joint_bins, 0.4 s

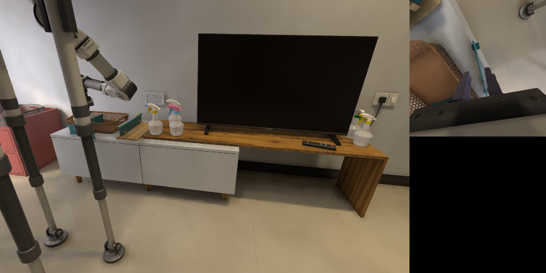R joints 39 42 -109 114 39 -96 0, 523 232 530, 0 1 -100, -99 17 0, 30. Torso joints 535. Base. Camera -436 -726 905, 90 21 -38, 23 -97 3

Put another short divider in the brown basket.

104 120 140 105 123 135 128 69 128 128 128 128
